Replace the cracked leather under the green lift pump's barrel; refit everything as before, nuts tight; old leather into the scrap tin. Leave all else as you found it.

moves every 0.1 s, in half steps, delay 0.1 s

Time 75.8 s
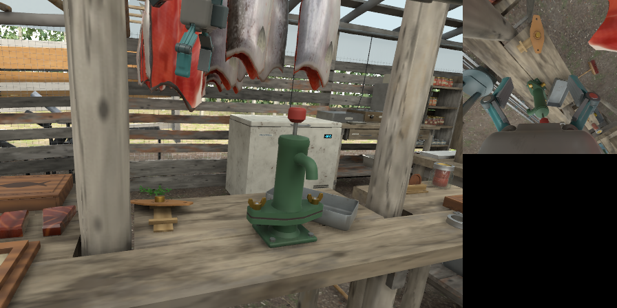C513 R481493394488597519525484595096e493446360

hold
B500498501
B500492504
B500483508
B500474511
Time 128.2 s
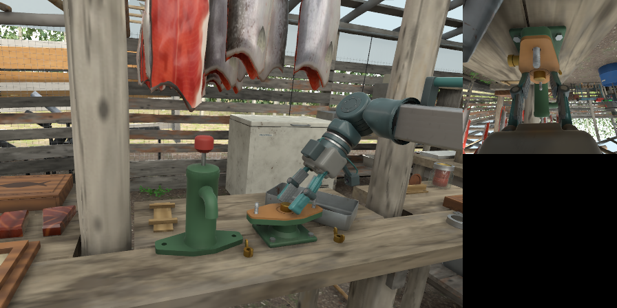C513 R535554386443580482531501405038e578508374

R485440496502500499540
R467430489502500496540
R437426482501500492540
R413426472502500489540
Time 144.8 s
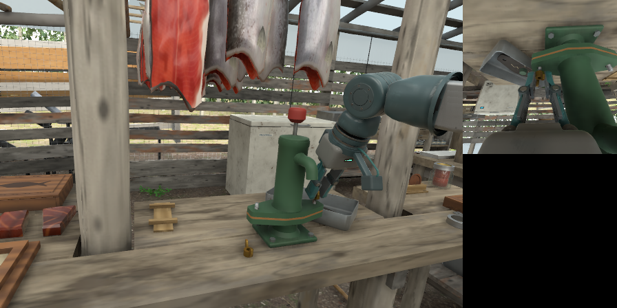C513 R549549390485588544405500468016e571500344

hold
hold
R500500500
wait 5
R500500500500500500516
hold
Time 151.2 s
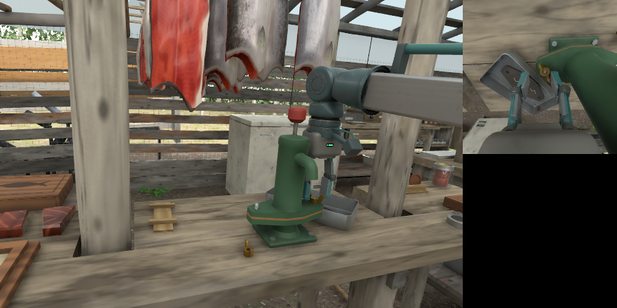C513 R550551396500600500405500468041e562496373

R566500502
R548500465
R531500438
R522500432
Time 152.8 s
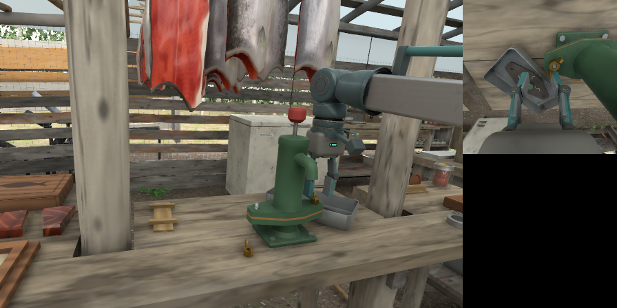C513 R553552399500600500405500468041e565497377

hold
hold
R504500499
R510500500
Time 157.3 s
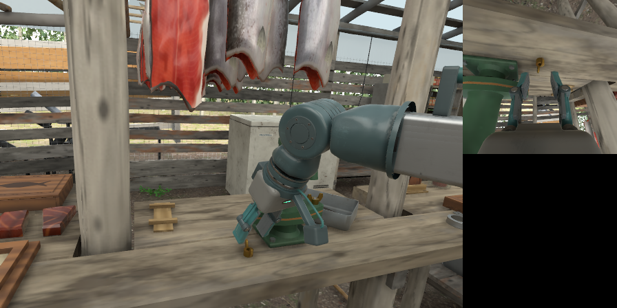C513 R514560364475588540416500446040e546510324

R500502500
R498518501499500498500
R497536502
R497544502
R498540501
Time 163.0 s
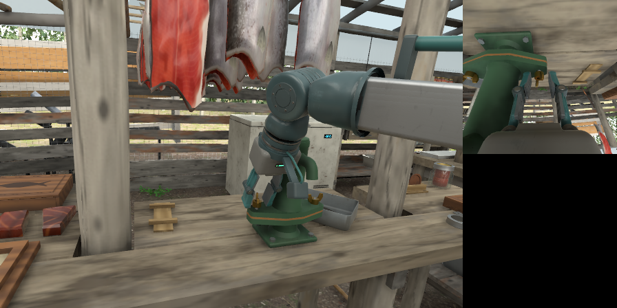C513 R516550379486590541405500468033e542500338

R498500487461500487500
R499500486457500485500
R495500484454500484500
R490500480455500486500
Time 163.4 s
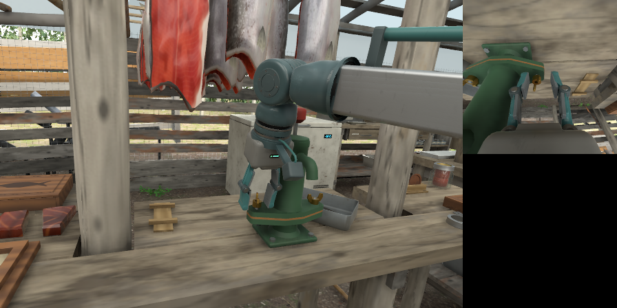C513 R516550376493598520405500468041e537497347

R482500476469500491500
R475502476
R459502485
R447500502
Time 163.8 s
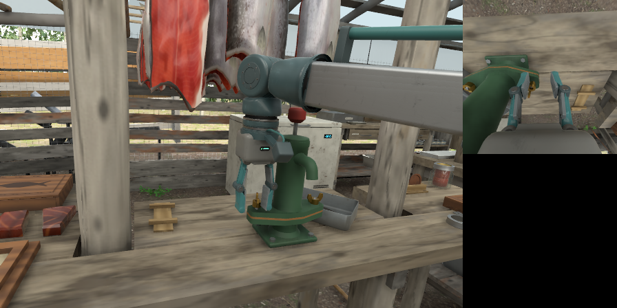C513 R513550373500600500405500468041e530495354

R446500532
R461500558
R489500570
R514502567
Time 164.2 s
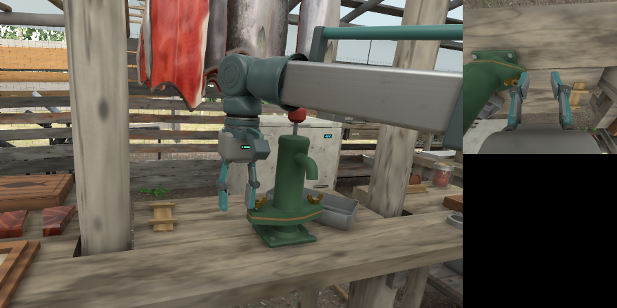C513 R505550376500600499405500468041e522496358

R545502541
R563502511
R561500475
R542500445
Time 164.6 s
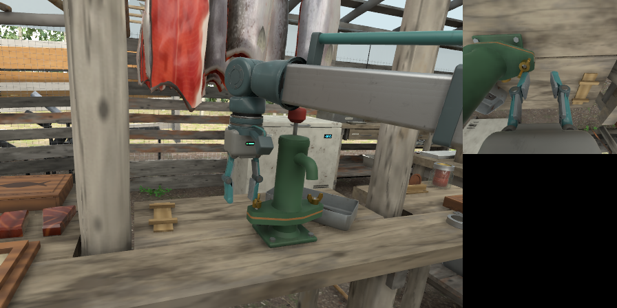C513 R510551384500600499405500468040e527496366

R515500429
R492500431
R460500455
R435500483
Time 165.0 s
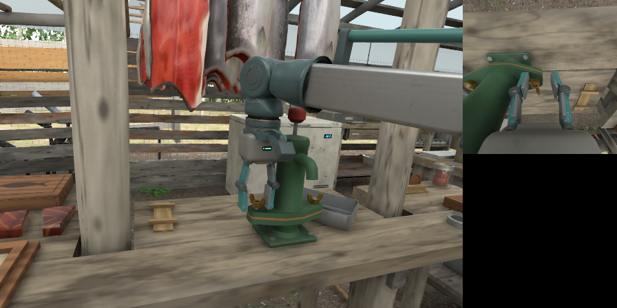C513 R515551374500600500405500468041e532496356

R438500520
R457500553
R482500570
R498500568
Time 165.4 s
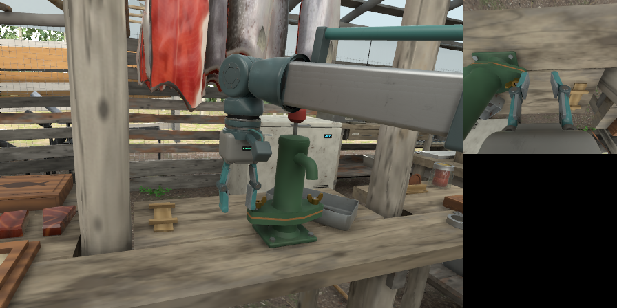C513 R506551375500600499405500468041e523496357

R535502548
R564502523
R565500484
R545500453
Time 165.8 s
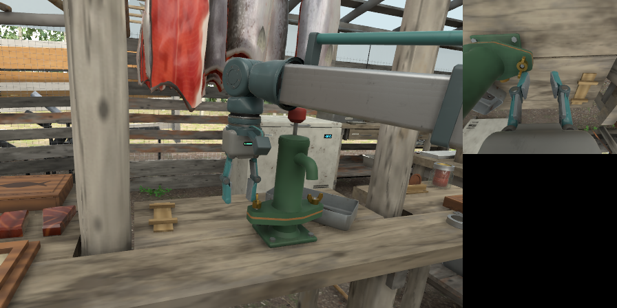C513 R509551384500600499405500468040e526496366

R522500432
R507500431
R471500447
R437500472
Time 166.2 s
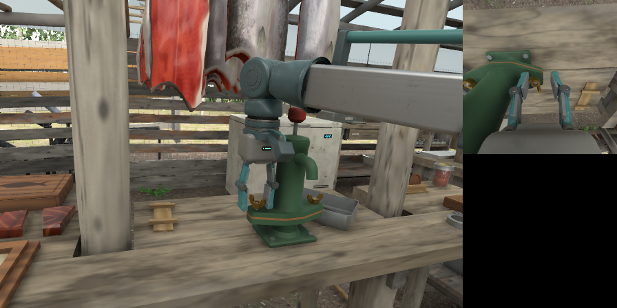C513 R515551375500600500405500468041e532496357

R433502510
R453502544
R474500566
R488500568
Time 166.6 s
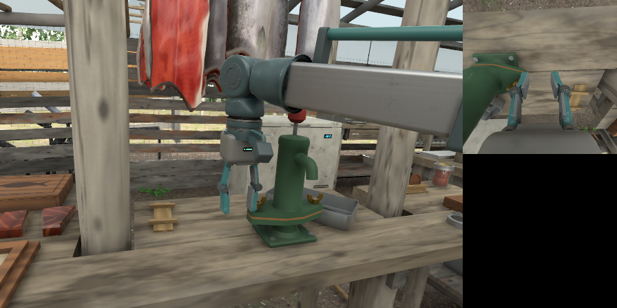C513 R506551374500600500405500468041e523496357

R524500557
R562502534
R566500496
R548500460
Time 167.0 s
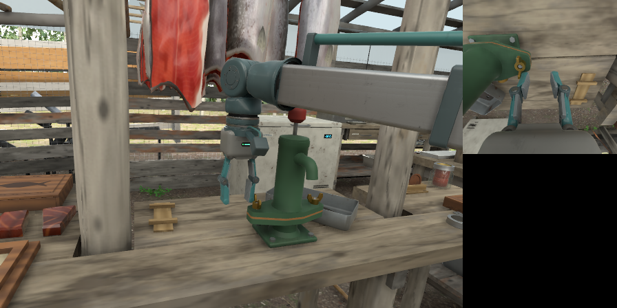C513 R508551384500600499405500468040e525496366

R527500436
R517500431
R482500441
R442500461
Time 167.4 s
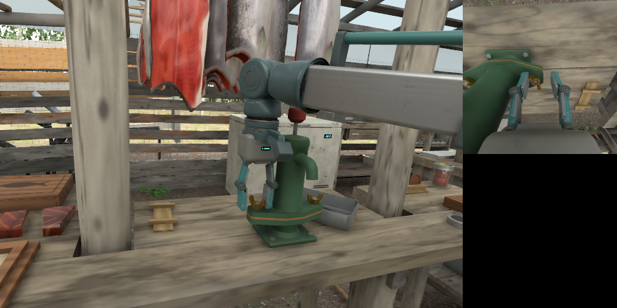C513 R515551376500600500405500468041e532496358

R433502500
R450502534
R469500562
R478500568
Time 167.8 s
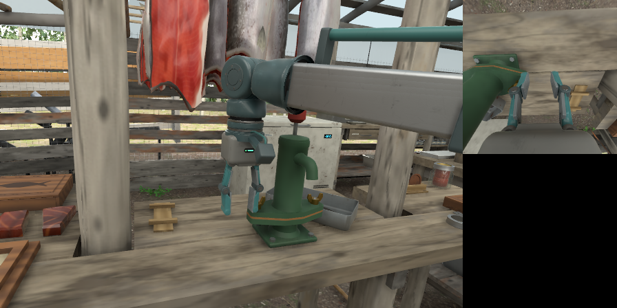C513 R507551373500600500405500468041e524496356

R513500562
R556502543
R566500506
R552500469
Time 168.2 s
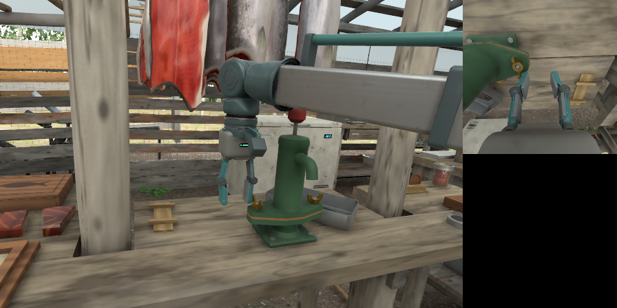C513 R507552384500600499405500468040e524496366

R532500442
R524500435
R504500445
R481500464
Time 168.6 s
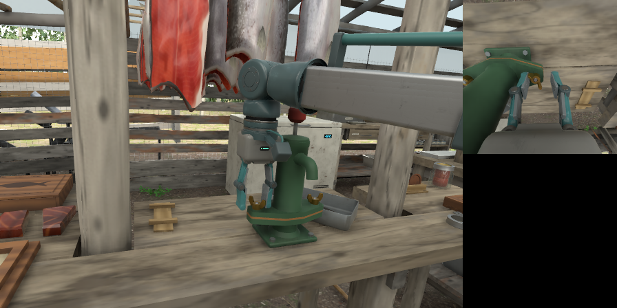C513 R515552377500600500405500468040e532496359

R470500482
R476500490
R485500496
hold
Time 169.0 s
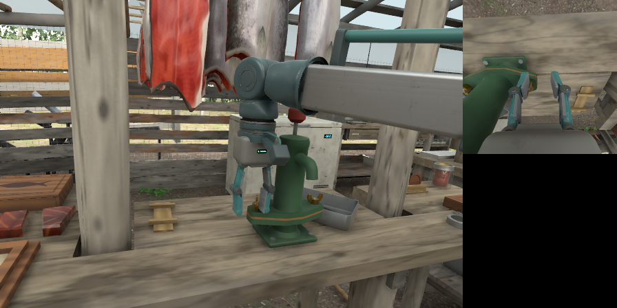C513 R512552373500600500405500468041e529496354

hold
hold
hold
R496500501
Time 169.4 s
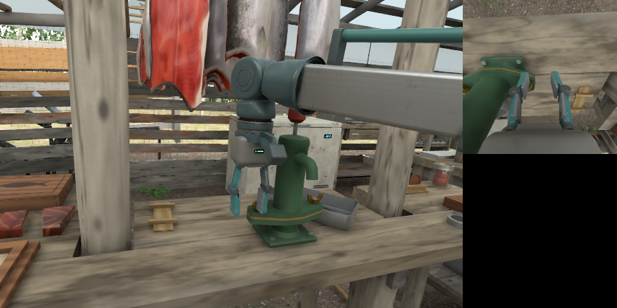C513 R512552372500600500405500468041e529496354

R492500499
R486500498
R484500499
R484500502
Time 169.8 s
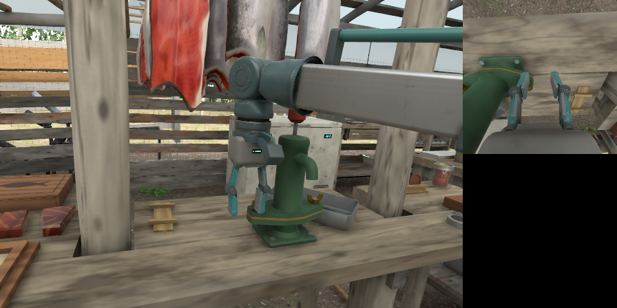C513 R510552372500600499405500468041e528496354

R486500505
R486500505
R489500508
R490500510
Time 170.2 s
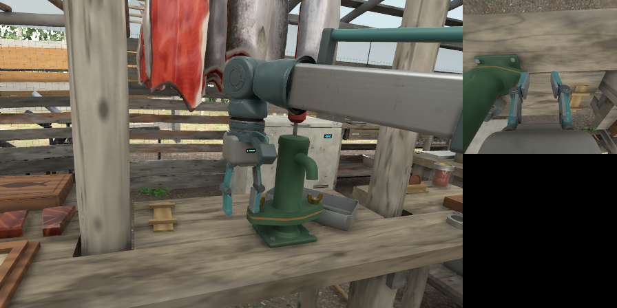C513 R508552372500600499405500468041e525496355

R491500511
R492500513
R492500516
R491500521
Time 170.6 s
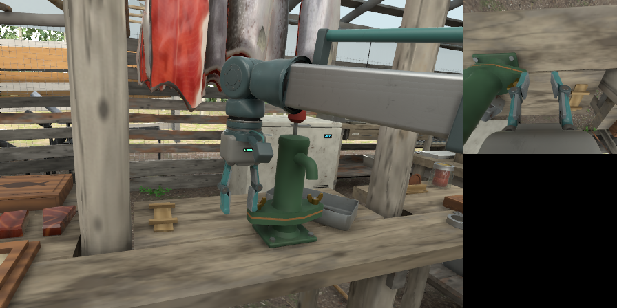C513 R507551373500600499405500469041e524497356

R489502525
R498502501500500500500
R498502501503498500500
hold
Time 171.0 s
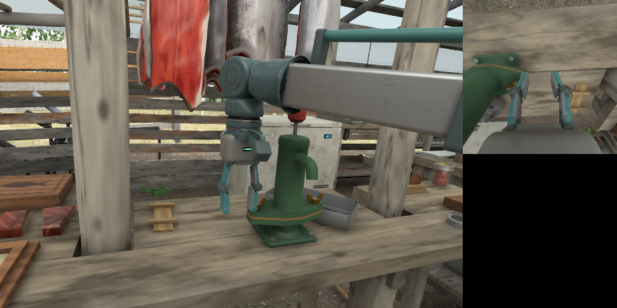C513 R507551373501600498405500470041e524497357

hold
hold
hold
R503482498501496502500
R509462491504496502529
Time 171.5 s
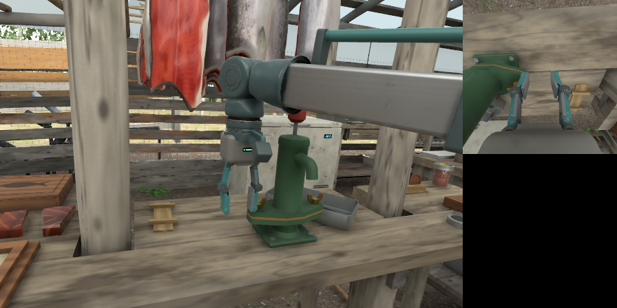C513 R507551373501600498405500469041e524496356

R517438475508498504500
R524426455515500504500
R528422433526500508500
R528422413538500512500
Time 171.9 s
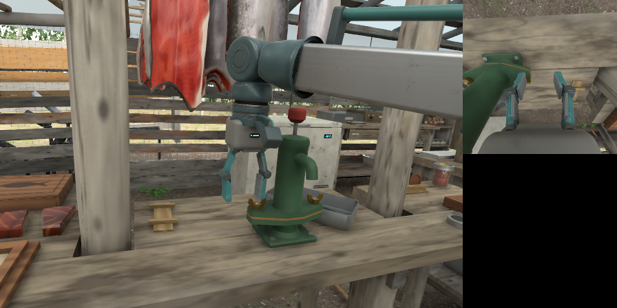C513 R509543370499600503405500468058e527489351

R530424399545500514500
R529430397546500516500
R526438407543500515500
R521446420538500514500
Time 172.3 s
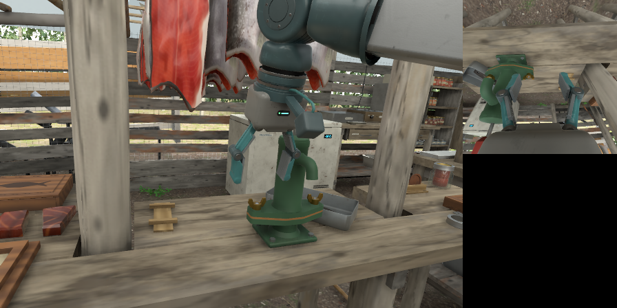C513 R514529354491596527405500468070e538480322

R517460438529500509500
R511472457520500507500
R505486476
hold
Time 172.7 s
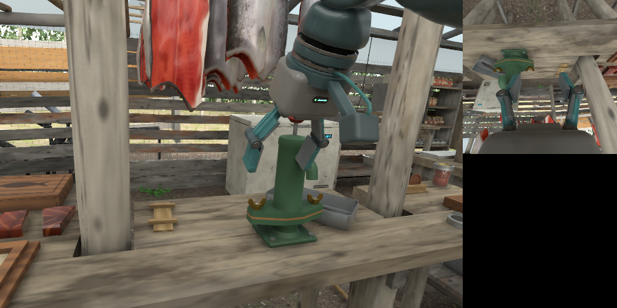C513 R518521341485588545405500468070e546477302

R500498497502500499500
R500500500
hold
hold
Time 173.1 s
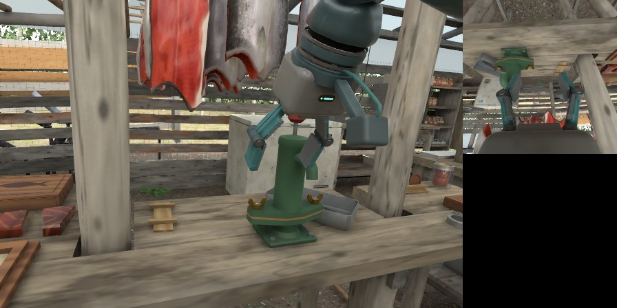C513 R518520340484587547405500468070e547477299

hold
hold
hold
hold
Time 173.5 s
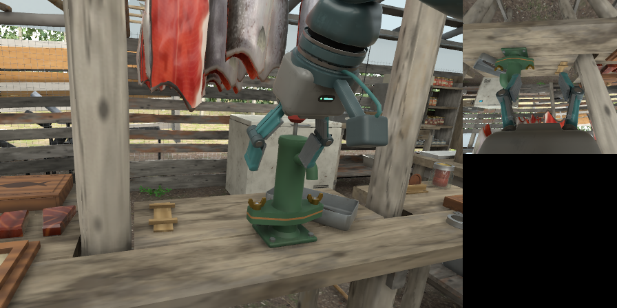C513 R518520340484587547405500468070e547477299

hold
hold
hold
hold
